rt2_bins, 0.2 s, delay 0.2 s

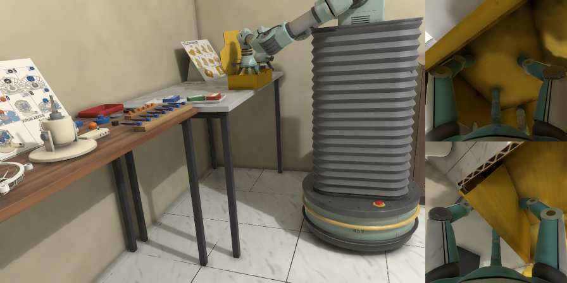R 521 -218 783, 7 -1 -100, 91 41 6, 78, tips 0 -46 147, 43 26 146, -39 23 146. L 542 -38 777, -1 0 -100, 99 -11 -1, 84, tips 0 50 147, 44 -25 146, -44 -25 147. Base. Camera 66 1673 1029, 37 -88 -30, -93 -36 -10

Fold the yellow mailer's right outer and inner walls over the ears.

0 127 124 130 124 128 128 135 128 128 128 127 127 128 128 128 128 128 128 128 128 128 128 96 128 128 128 128 128 128 128 128 127 128 128 128
